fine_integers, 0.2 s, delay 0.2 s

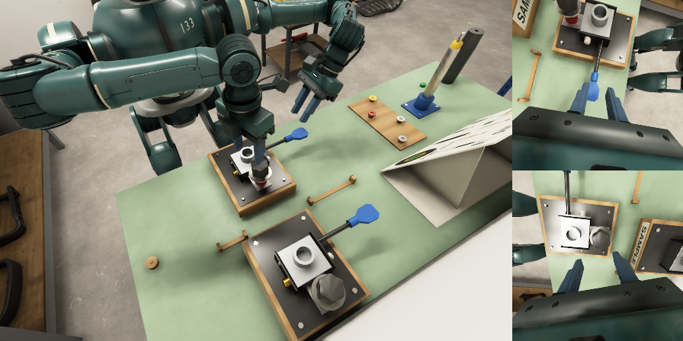R 438 54 183, 0 1 -100, 95 31 0, 54. L 350 252 134, 0 -50 -86, -100 1 0, 31. Base. Camera 782 -88 606, -55 25 -80, 47 88 -5
43767,5411,18331,-18386,-25410,-45,5404,35029,25184,13368,19132,-19346,5178,3087,0,0,0

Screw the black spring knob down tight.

42449,889,22339,-18395,-25374,-13,5404,33860,28597,17720,19115,-19342,5149,3088,5,11,3
